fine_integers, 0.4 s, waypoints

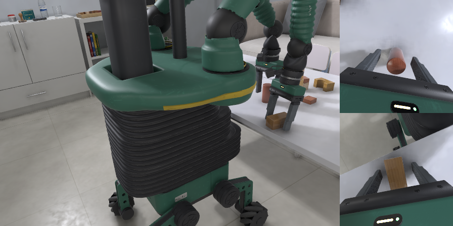R 286 -224 518, -20 3 -98, 17 99 0, 80. L 418 -57 542, 0 0 -100, 0 100 0, 81. Base. Camera -423 -749 985, 42 79 -44, 86 -50 -8
28572,-22354,51804,-2546,-29258,-217,7953,41807,-5716,54175,34,-31393,-51,8116,0,0,0

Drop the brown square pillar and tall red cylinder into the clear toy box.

28580,-22363,51829,-2557,-29371,-181,3953,41813,-5704,54178,3,-31411,18,4116,-2,1,0
